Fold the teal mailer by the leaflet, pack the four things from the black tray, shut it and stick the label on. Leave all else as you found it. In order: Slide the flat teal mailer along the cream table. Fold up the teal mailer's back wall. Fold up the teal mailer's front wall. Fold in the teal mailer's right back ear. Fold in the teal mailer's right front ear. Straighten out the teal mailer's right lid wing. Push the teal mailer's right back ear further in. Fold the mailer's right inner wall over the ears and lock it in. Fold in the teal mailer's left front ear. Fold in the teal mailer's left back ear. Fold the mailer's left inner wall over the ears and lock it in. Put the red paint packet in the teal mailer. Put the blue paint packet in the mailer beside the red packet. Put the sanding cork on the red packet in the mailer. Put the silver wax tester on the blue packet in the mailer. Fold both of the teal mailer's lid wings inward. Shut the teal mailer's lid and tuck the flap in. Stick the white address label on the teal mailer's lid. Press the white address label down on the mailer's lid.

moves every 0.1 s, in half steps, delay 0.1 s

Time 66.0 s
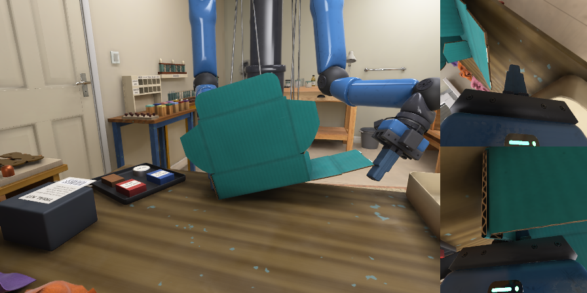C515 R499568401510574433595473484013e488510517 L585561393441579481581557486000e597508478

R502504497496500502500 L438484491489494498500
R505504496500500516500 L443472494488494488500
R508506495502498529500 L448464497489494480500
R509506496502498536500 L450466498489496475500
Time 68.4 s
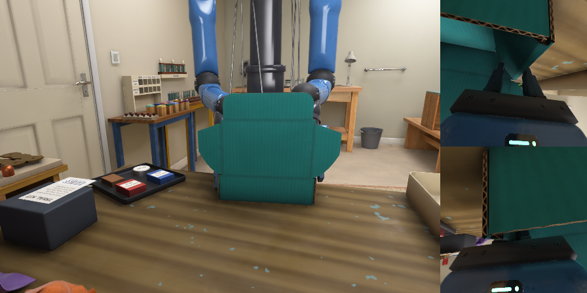C515 R500568401489577437599500483013e490509513 L550560393489575435599500483040e595510500

L507538492501500487500
L505542491502500485500
L505538491501502487500
L506524494502502497474
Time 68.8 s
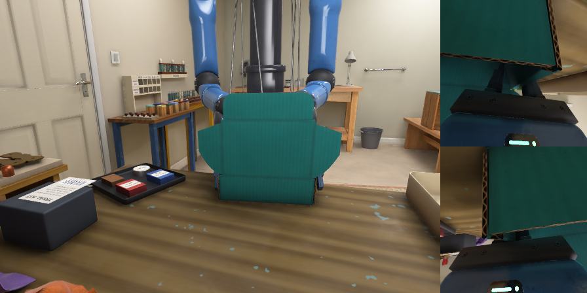C515 R500568401489577437599500483013e490509513 L551566392495575435598492483038e594510498

L506510497503500506500
L509510496504498509500
L506510497502498508500
L506510497502500508500
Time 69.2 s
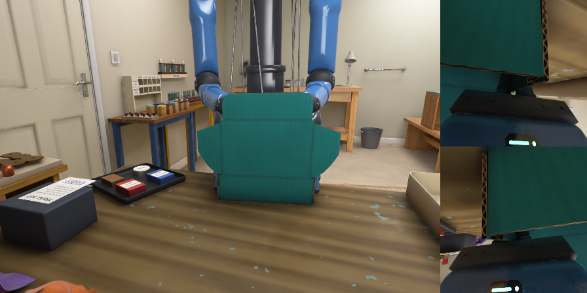C515 R500568401489577437599500483013e490509513 L551567392490576436598498482015e594510498

L508510495503500506500
L508516495502500501497
L506522497500500496500
L506530497501500491506
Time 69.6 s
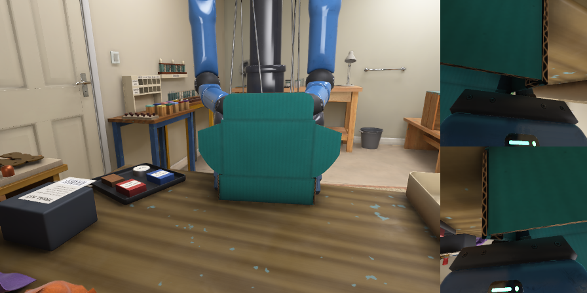C515 R500568401489577437598500483013e490509513 L551567391487576436598501482015e594510499

L506532497500500488490
L509534496499498486500
L511536497499498478500
L514536496496498472500
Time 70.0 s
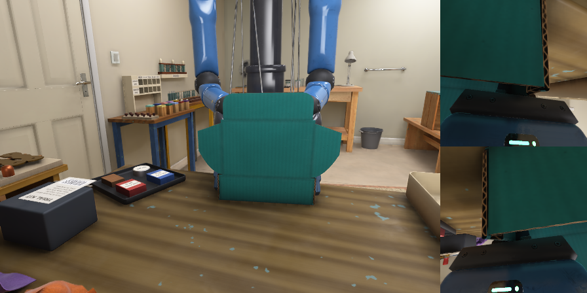C515 R500568401489577437598500483013e490509513 L552568391491576435598495482015e593510497

L514538496497496470500
R503504495497498501500 L514538496496496467492
L511538497496496467491
L511538497496494475491
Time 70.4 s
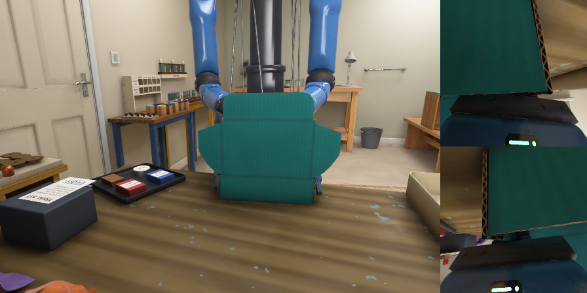C515 R500568401489577437598500483013e490509513 L552568391500575433597483481019e593510496

L508536498499494486490
L505532499503494502490
L503524499506496517490
L500516500506496525490
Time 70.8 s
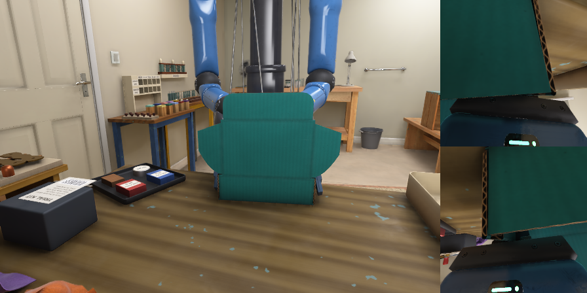C515 R500568401489577437598500483013e490509513 L552568391500575434597484482019e593510496

L500508500505498524491
L501506498501500514492
L502506497498500503493
L502506497497500501493
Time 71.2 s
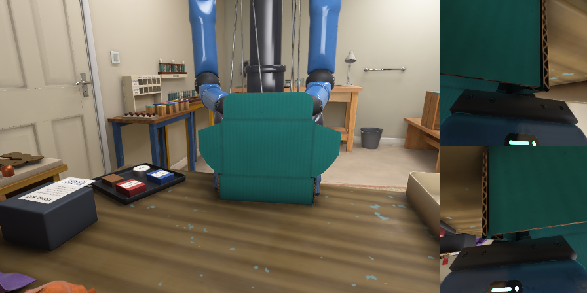C515 R500568401489576436599500483013e490509514 L552568392489577437598500482014e593510498

L502506497497500501493
hold
hold
R500506496499498502515
hold
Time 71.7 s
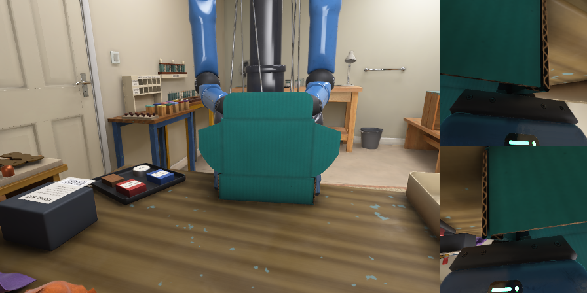C515 R500568401489576436599500483013e490509514 L552568392489577437598500482013e593510498

hold
R502506497
hold
R502506497500500500500
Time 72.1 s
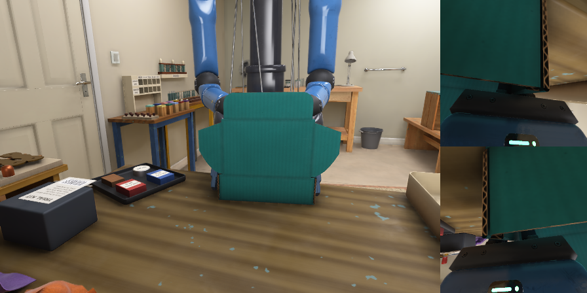C515 R500568401489576436599500484028e490509514 L552568392489577437598500483013e593510498

R504486509507502500500
R509450528520502498500
R510428538529500494500
R505430538534500494500
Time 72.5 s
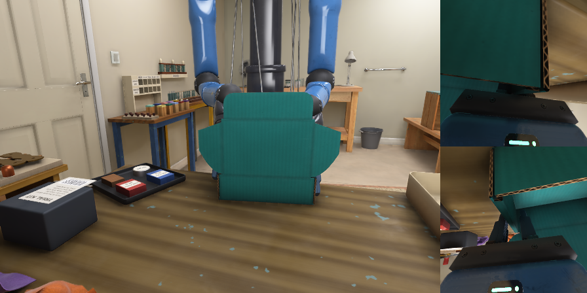C515 R501560405490582444599500483028e490509514 L552568392489577437598500482013e593510498

R487446539536500493500 L491506492500504500500
R459470546539502493500 L468508483500512500500
R444490544533508491532 L450506478497518501500
R443500529523520493500 L444506477497520501500
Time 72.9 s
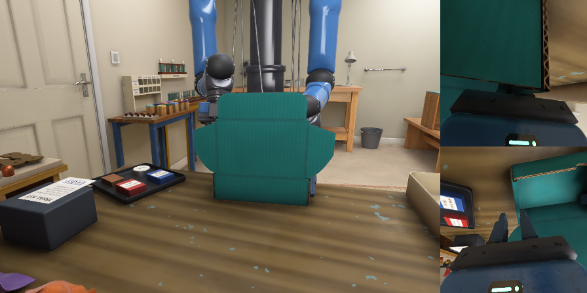C515 R495550416494594467598500481028e490509511 L547568390485577437597500477013e592510496

R451504513516530493500 L442506475499520502500
R461506500510536494500 L444506477499520502500
R468506491505536496500 L457506482497516501515
R471506490502536497500 L481506489
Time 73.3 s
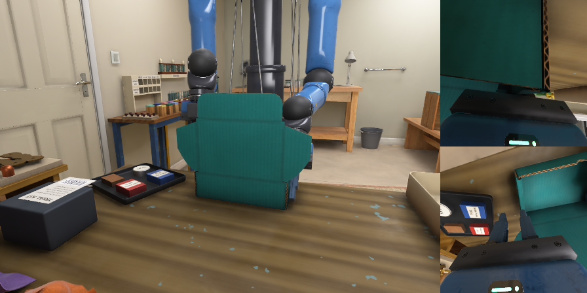C515 R485550419493597478591497459028e488509508 L535568386476576440593500462013e589510488

R473506491502536497500
R473506491503536495500 L502506497499500502500
R471506490503536495500
R471506490502536497500
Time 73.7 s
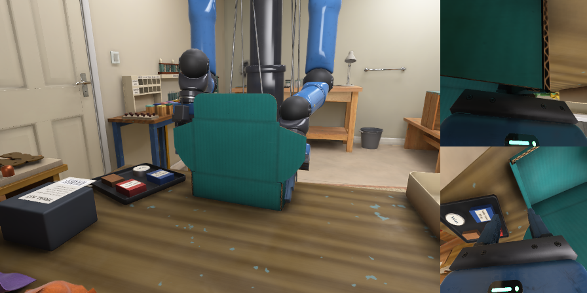C515 R479551417492598482576495436060e487508505 L533568385475577441592500460013e588510487

R474506489502536497500
R474506489501536494500
R471506490501536494500
R471506490502536497500
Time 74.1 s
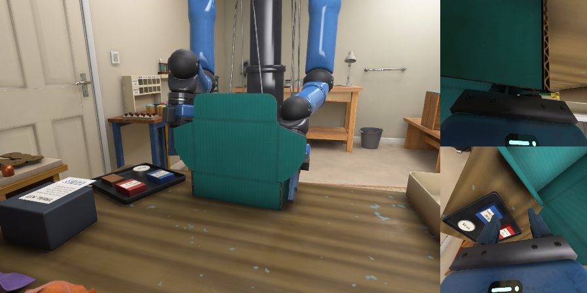C515 R472552415491599486555493417060e486507501 L533568385475576441592500460028e588510487

R473508491502536497500 L502506497
R474506489502536497500
R472506488503534495500
R471506490503534495500
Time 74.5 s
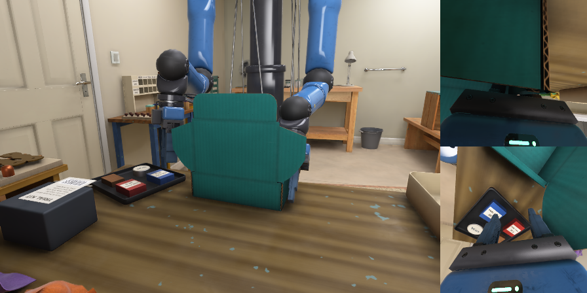C515 R466552414491599490530493405060e484506497 L533568385475576441592500460028e588510487

R471506490502536497500
R473506491502536497500
R471506490500536496500
R473506491500536496500
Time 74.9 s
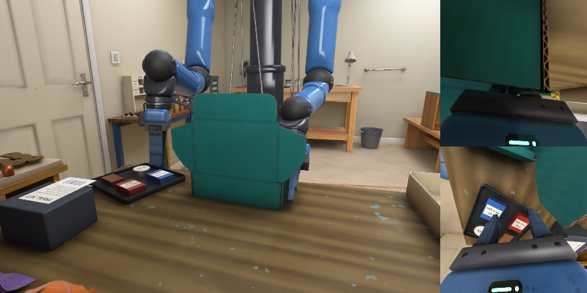C515 R459553412492599493503494400060e482504493 L533568385475576441592500460028e588510487

R473506491503536495500
R474506489503536495500
R472506488502536497500
R471506490502534497500
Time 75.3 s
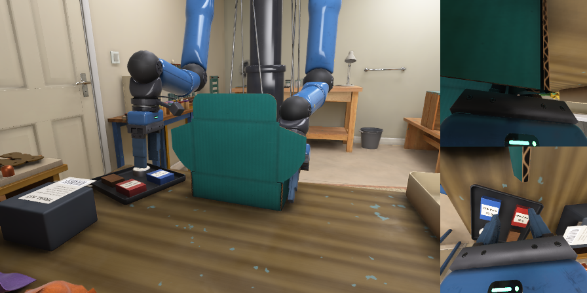C515 R453554411495600497474495403060e479502488 L533568385475576441592500460028e588510487

R473506491503534495500
R473506491500536496500
R471506490500536496500
R472506488503536495500
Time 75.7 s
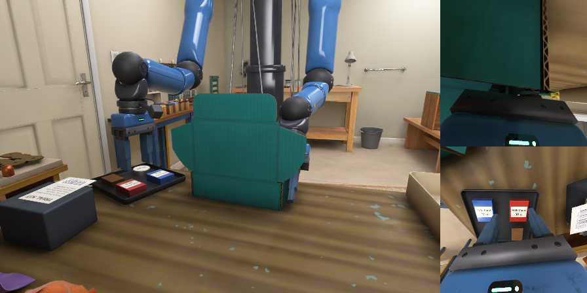C515 R446555409498600499449498414060e475500484 L533568385475576441592500460028e588510487

R479506492502528497500
R491504495
hold
hold
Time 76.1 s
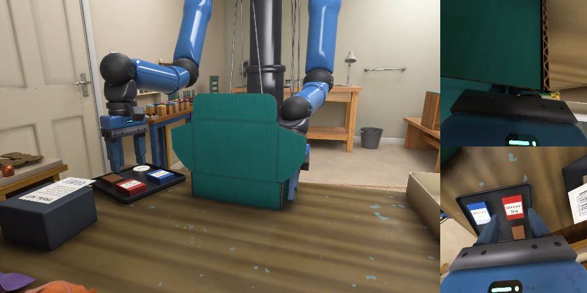C515 R443555408500600500436500423060e472498482 L533568385475576441592500460028e588510487

hold
R499534497 L509480512506498497500
R498564499503502499500 L516456528515498495500
R500560500 L518444529520498493500
R501542498 L517444526521498492500
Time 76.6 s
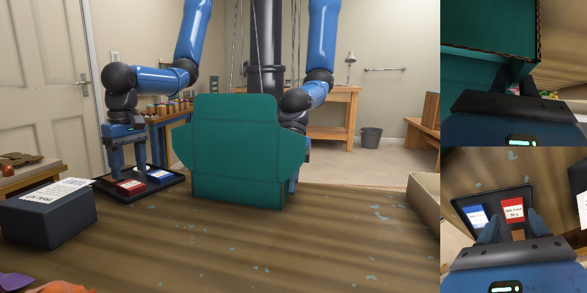C515 R442562409500600501436501423060e472498481 L534564388477580445592500461028e589510489

R502534497 L514446520524500491500
R502532497 L511454516524500491500
R500520496 L508474507
R499508497 L503492499505500499500
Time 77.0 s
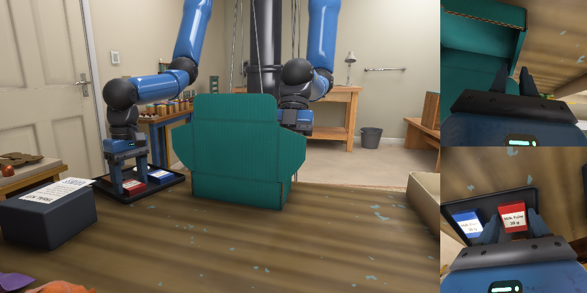C515 R442570409500600501435501424060e471497480 L537552394483589459592500461028e587510486

L503502499503500499500
R503502499500500500497
R503502499500500500496
hold
